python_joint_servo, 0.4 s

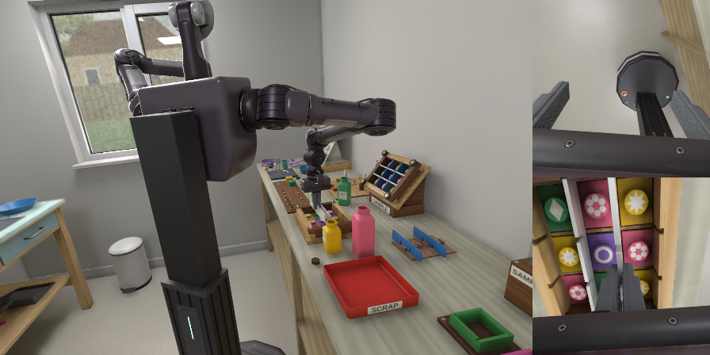R joints 70 60 -94 113 -74 -18 109, 381 -244 95, 0 0 -100, -53 85 0, 3. L joints -27 138 40 111 -75 40 144, 443 256 406, 0 0 -100, 0 -100 0, 110. Torso joints 866. Base. Camera -612 -507 552, 86 42 -30, 40 -91 -10
right.servo_j([1.225, 1.045, -1.644, 1.980, -1.289, -0.308, 1.910])
right.gripper.move(0.003)
left.servo_j([-0.466, 2.411, 0.705, 1.935, -1.314, 0.690, 2.515])
left.gripper.move(0.110)
torso.move(0.866)
base.move(0.000, 0.000, 0.000)

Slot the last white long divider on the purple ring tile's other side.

right.servo_j([1.213, 1.042, -1.649, 1.967, -1.274, -0.316, 1.899])
right.gripper.move(0.000)
